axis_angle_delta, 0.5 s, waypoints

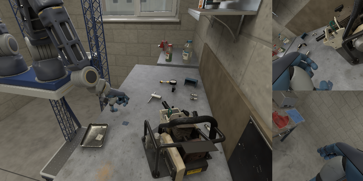R 538 106 555, 0 0 -100, 100 0 0, 81, tips 13 -10 103, 18 89 104, 3 90 105, -11 90 102. L 308 563 174, 2 11 -99, 83 -55 -4, 20, tips 14 -17 90, 14 -61 91, 5 -37 62, -8 -34 55. Camera 772 761 566, -83 -22 -51, -25 97 -2

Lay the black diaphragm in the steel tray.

right position: 0.0 0.0 0.0; rotation: 0.17 -0.98 0.05 0.1
left position: -6.1 17.6 2.5; rotation: -0.11 0.12 -0.99 32.1; gripper: 2.0; thumb: 0.0 0.0 0.0; index: 0.0 0.0 0.0; middle: 0.0 0.0 0.0; ring: 0.0 0.0 -0.1
